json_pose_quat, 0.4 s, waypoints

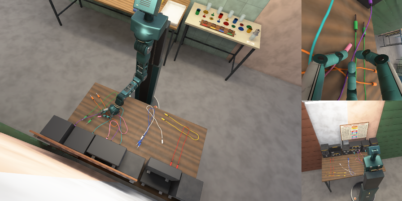R 471 -169 44, 45 -70 -56, -58 -70 42, 21, tips 0 -19 152, 16 9 152, -16 9 152. Base. Camera 870 305 1374, -47 -10 -88, -39 91 11
{"arm": {"position": [0.471, -0.169, 0.044], "rotation": [0.325, 0.858, -0.208, 0.338], "gripper": 0.021, "thumb": [0.000, -0.019, 0.152], "index": [0.016, 0.009, 0.152], "middle": [-0.016, 0.009, 0.152]}, "base": [0.000, 0.000, 0.000]}

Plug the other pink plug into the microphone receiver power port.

{"arm": {"position": [0.493, -0.190, 0.031], "rotation": [0.321, 0.861, -0.197, 0.343]}}
